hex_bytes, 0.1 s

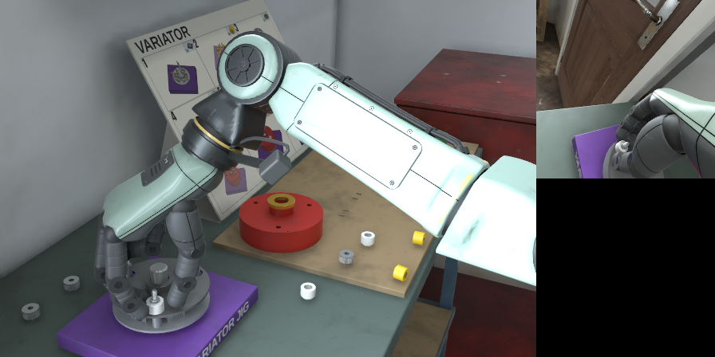R -120 404 553, 0 100 0, -97 0 -24, 19, tips 19 36 149, 31 75 150, 8 74 150, -13 49 80. Camera 1278, 0 43 90, 100 0 0

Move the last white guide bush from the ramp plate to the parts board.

800800800800800800EA78008188008007E28008007DF800800800800
